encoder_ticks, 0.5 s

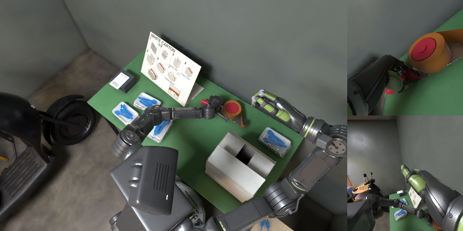R joints 92 14 -14 69 117 -98 24, 393 -63 669, -61 57 -55, 40 82 42, 0, tips 65 95 80, 23 80 105, 5 84 111, -14 78 106, -32 68 91. L joints 42 29 -54 78 2 -70 64, 618 261 33, 14 20 -97, -92 -35 -20, 16, tips 16 -27 125, 26 -58 125, 4 -59 125, -12 -60 122, -27 -60 109. Torso joints 451. Base. Camera 42 -196 1311, 23 40 -89, 79 -61 -7
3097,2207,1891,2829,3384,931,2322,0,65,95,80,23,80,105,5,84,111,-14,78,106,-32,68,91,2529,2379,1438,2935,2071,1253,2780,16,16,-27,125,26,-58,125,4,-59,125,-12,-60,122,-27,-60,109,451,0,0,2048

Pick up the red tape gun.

3097,2206,1891,2827,3383,931,2320,0,65,96,80,23,80,105,5,84,111,-14,78,106,-32,68,91,2511,2394,1439,2970,2068,1243,2784,1,14,-65,108,20,-41,118,5,-49,120,-12,-56,120,-27,-58,109,451,0,0,2048
